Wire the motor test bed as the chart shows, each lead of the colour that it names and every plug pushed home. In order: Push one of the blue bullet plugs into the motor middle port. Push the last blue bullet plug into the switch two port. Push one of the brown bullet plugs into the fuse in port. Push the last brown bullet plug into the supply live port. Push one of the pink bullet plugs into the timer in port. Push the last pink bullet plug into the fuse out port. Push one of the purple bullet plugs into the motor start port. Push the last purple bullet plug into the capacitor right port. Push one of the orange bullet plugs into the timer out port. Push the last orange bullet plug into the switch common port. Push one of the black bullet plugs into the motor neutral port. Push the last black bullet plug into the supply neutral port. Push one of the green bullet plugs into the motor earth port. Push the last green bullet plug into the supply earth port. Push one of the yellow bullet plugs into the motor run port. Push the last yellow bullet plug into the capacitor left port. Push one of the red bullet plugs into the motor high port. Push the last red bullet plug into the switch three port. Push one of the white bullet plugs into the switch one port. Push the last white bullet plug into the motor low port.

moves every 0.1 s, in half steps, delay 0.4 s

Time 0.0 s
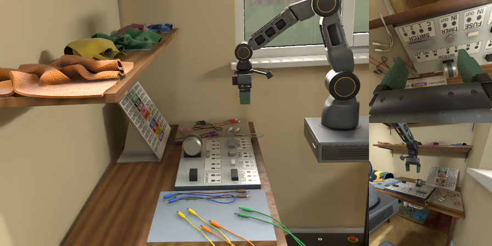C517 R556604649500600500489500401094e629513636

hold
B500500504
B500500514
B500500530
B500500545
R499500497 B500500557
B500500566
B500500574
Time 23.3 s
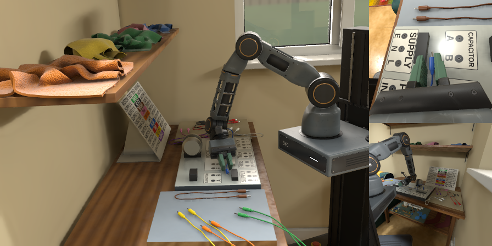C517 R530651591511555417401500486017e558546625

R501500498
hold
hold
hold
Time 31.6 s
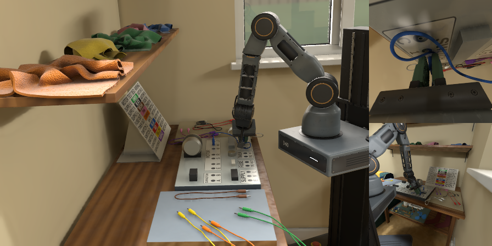C517 R556652665504583556400500508009e574529630

R500498500498500499508
hold
hold
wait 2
R501498498
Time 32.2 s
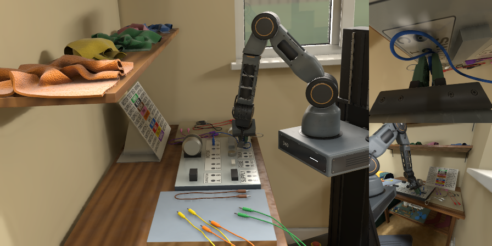C517 R556652665504583555400500508009e574529630

R500482491
R497464479
R494448454496494494500
R491442433492490489500
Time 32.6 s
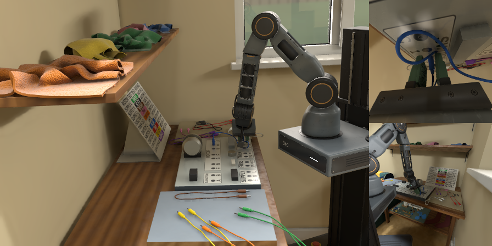C517 R556652665504583555400500508018e575529630

R488448420487484485500
R484458414483480480500
R482464411480478477500
R481464408478476476500
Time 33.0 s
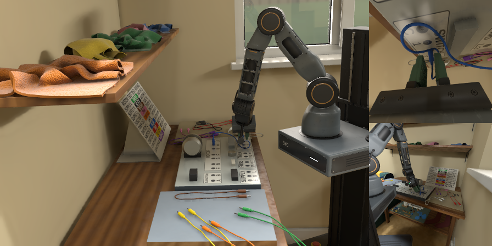C517 R555645660505584555400501506017e580524625

R482464411478476476500
R483466413478476476516
R484472416476478477500
R485480417476478477500
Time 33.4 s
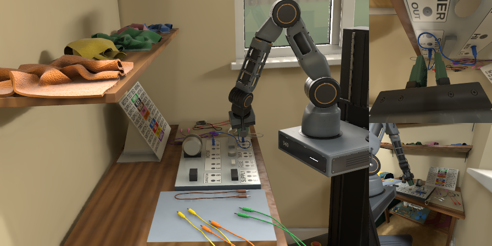C517 R552636643509588546401514492017e589518616

R486486420476478477500
R486490420476478477500
R487492422476478477500
R489494423476478477500
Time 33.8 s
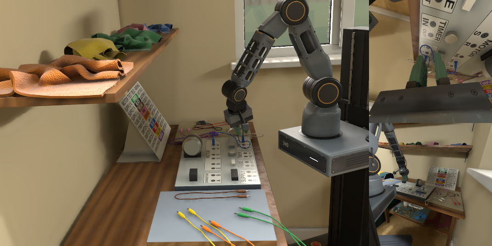C517 R548628624517592534408527473017e592516611

R489496423474478476500
R489496423474480476500
R489498423474480476500
R490498426475480479500
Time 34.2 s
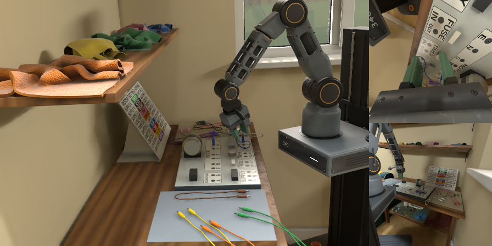C517 R546626608528594522419535453033e589518607

R490500426475480479500
R492500427473478478500
R493502429474478476500
R493502429475480479500
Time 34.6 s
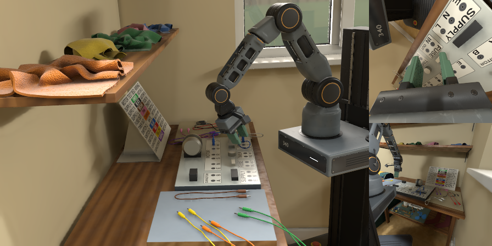C517 R543625592540591511433537435033e583522602

R492504431475482479500
R493506432473480478500
R494510435473480478500
R494514439475480479500
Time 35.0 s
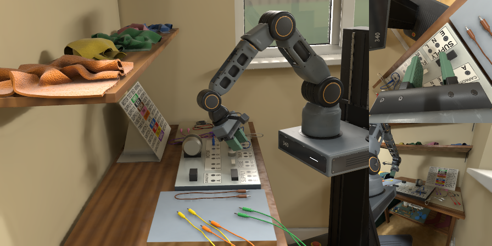C517 R541624576553585502451533419033e576528597

R495522442475480479500
R498532445475480479500
R498548454475480479500
R500564464475482479500
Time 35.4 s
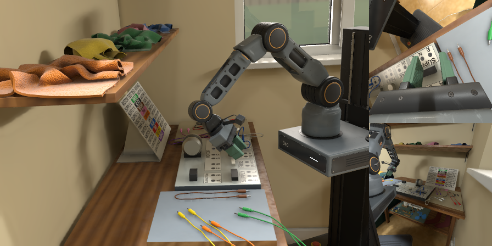C517 R540626562566575495468523408033e569537590

R499576479479486483500
R501578494486490488500
R503560504494494495500
R501542507499498497500
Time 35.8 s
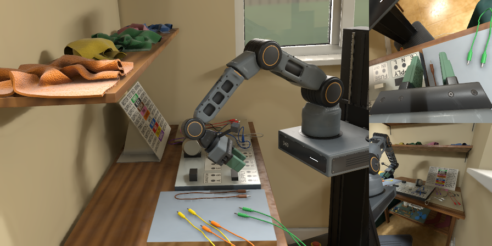C517 R539632551577563494485509402033e561550583

R499520506
hold
R500500500
hold
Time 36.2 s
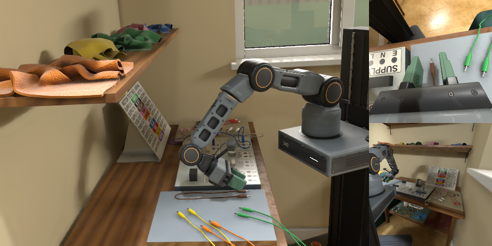C517 R539647548584554494494500400033e556565580

R500502500500500500483
R499504502
R497508501
R498510499
R498510499
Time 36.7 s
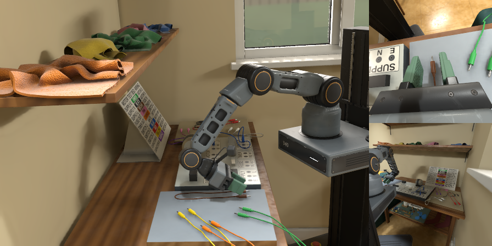C517 R539649549584554495494500400033e555567580

R498510499
R497510501
R500510500
R500510500
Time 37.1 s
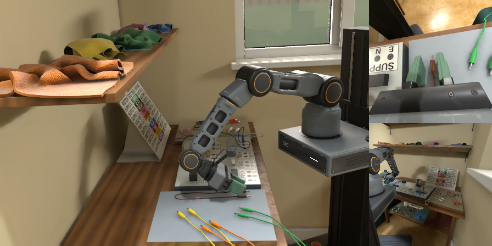C517 R539651549584554495494500400020e554569580

R500510500
R500510500
R500510500
R500512500
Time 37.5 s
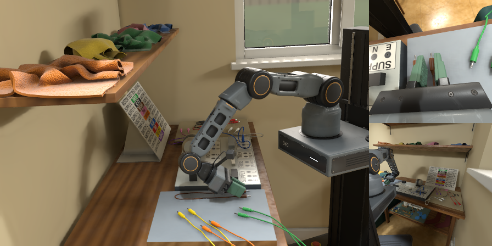C517 R538653549584554495494500400016e554571579

R500500500
hold
hold
hold
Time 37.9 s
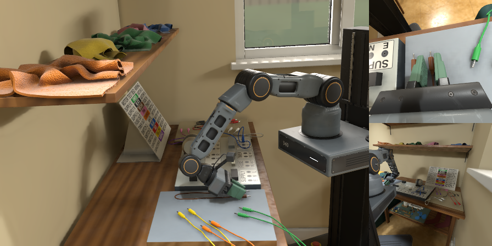C517 R538655549584554495494500400016e554572579

hold
hold
hold
R500500500500500500483
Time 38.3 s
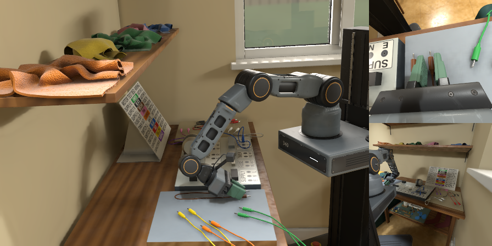C517 R538655549584554494494500400016e554572579

hold
hold
hold
hold
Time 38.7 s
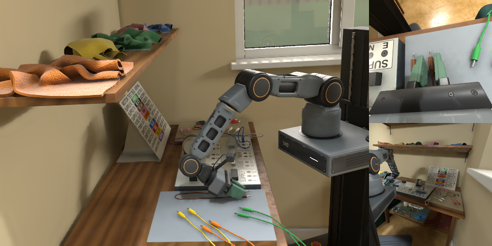C517 R538655549584554495494500400016e554572579

hold
hold
hold
R499480497499500502500
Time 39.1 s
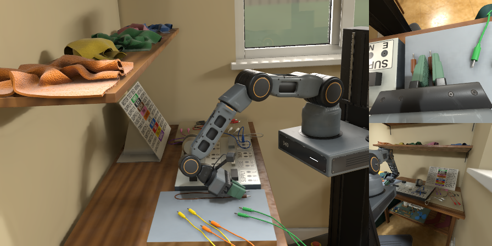C517 R538655549584554495494500400010e554572579

R500456491
R501426480502504510500
R501412471507510517500
R503414481514514525500
R505434498519516525500
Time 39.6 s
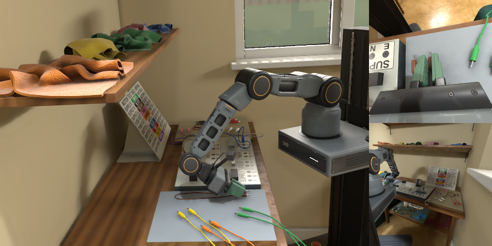C517 R538652549583555494493500400009e554571579

R505450513522516529500
R505462525522516529500
R506470532522516529500
R507474535522516527500
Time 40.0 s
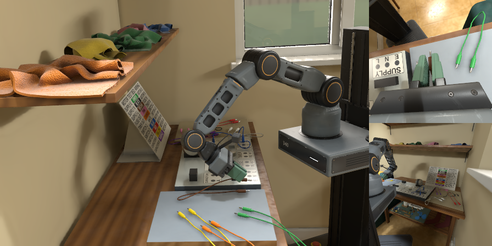C517 R539636545575566493486505401009e560555580

R508476538522516529500
R509478540522516529500
R509480545522516529500
R509484545523516529500
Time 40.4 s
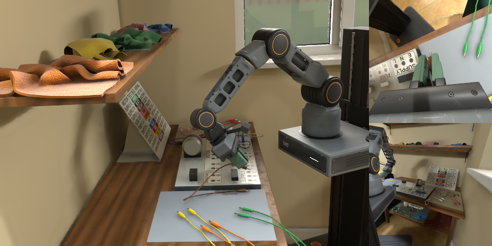C517 R540628550559580496472516405009e569540584

R509486545522516529500
R510488547522516529500
R509490549522516529500
R509492549522516529500
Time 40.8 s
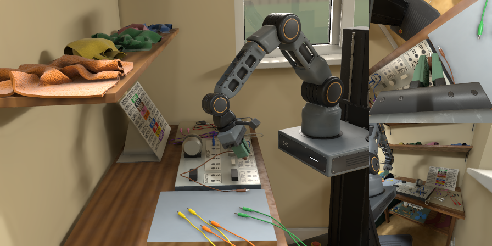C517 R542624559542591503456523413009e579529589

R511494550519516529500
R512498553519516529500
R512500553521516530500
R514504554521518530500
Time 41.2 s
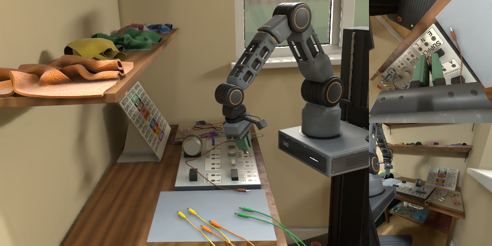C517 R544622568523596514441525423009e588521593

R513512555519516529500
R514520558519516529500
R514530558519518529500
R515536556517518529500
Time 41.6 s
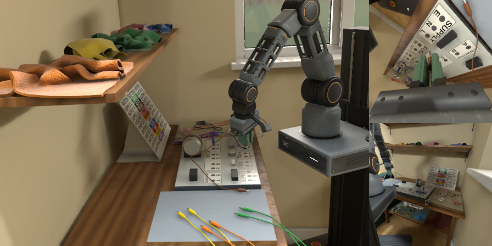C517 R547622579505596527427521435009e596517598

R515542554515516528500
R515546552514514527500
R510550538510512521500
R507554526508508515500
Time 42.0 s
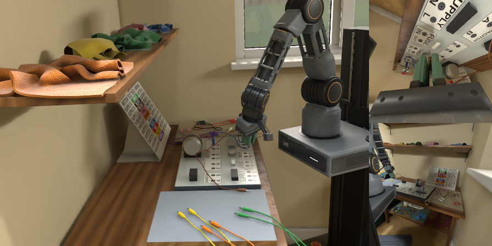C517 R550627591489591539416513447009e600515599

R504548511
R502536501
R501520498
hold
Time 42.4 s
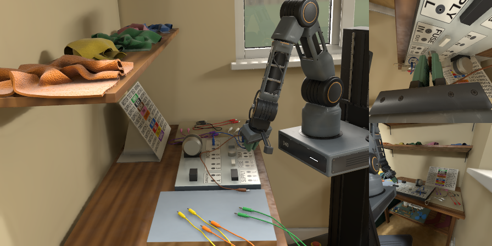C517 R552637601478585549410503456009e595517596

R500500500
hold
hold
R500502500
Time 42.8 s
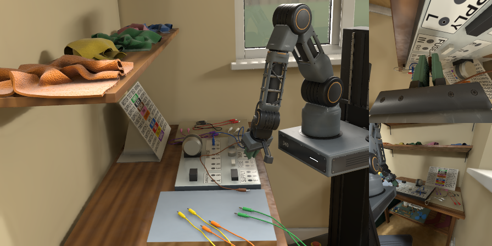C517 R552643601477583550410501456009e588522591

R497512501499502502500
R494524499
R496526500
R498520499
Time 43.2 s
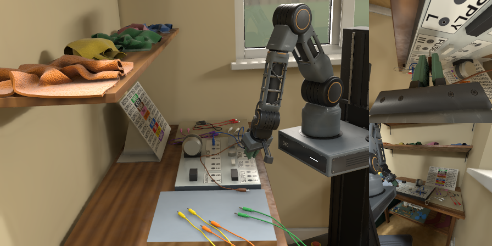C517 R552643601477583550410501456009e588522591

R502520501
R500522500
R500524500
R500526500
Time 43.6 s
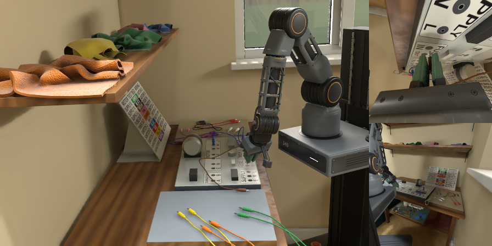C517 R552648601477583550410501457009e584525589

R500520500
hold
hold
hold
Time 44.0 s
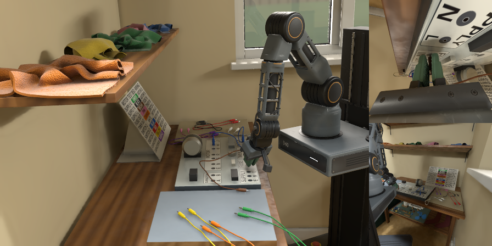C517 R552651601476583551410500457009e581528587

hold
hold
hold
hold
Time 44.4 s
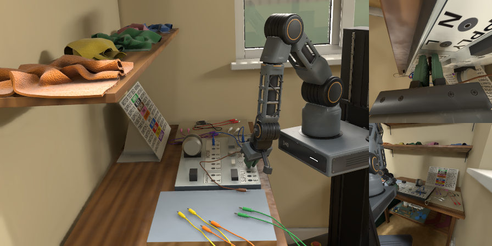C517 R552653601476583551410500457009e580529586

R500504500
R500500500498500499510
R499500502498500499509
hold
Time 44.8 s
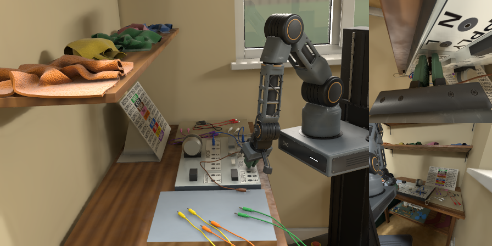C517 R552653601476583551410500457009e580529586

hold
R501496498
R505482489
R509464478
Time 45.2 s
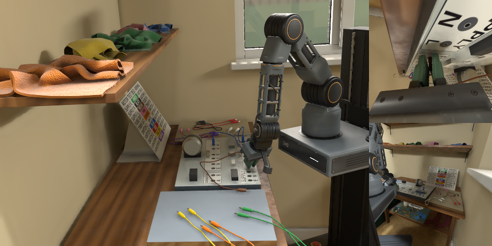C517 R552653601476583550410500457015e580529586

R511444461496498494500
R509432451493494488500
R502434445486490482500
R493446447484486479500
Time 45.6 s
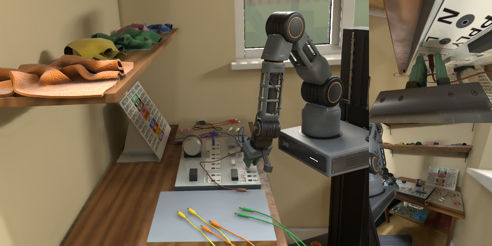C517 R552650600476583550410500457018e581528587

R485454448481486475500
R484460452479484474500
R483466454478484473500
R485474454478484473516
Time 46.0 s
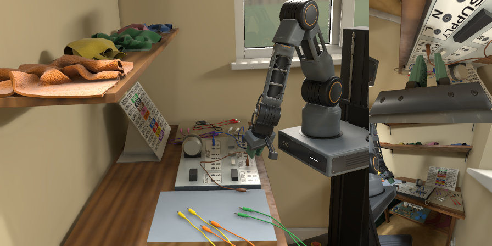C517 R554637590482588543412505452018e594519591

R484480456477482471500
R485486459477482471500
R485490459476482472500
R486494460476484472500
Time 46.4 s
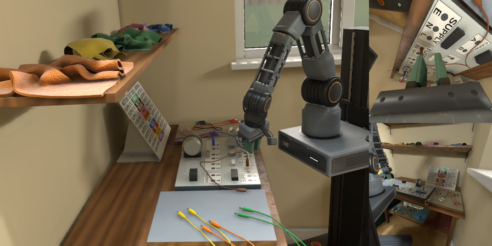C517 R550629580495596528420513441018e598516596

R487496462476484472500
R486498466475484474500
R487500467475482474500
R488502470475482474500
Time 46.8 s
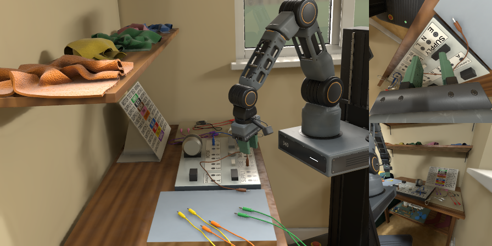C517 R547626571512599511432517429034e594518596

R489506472475484474500
R489510472475484474500
R491520478476484472500
R491530482474484472500
